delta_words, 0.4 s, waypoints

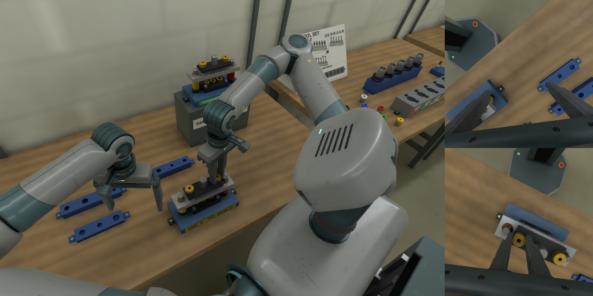R 15 713 550, 0 100 0, -67 0 -74, 27. L -217 685 415, 0 100 0, -100 0 -1, 128. Base. Camera 862, 3 72 69, 100 -5 0

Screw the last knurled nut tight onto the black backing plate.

R right 0 cw 29 close 27 L right 0 tipaway 0 open 1 B500500500
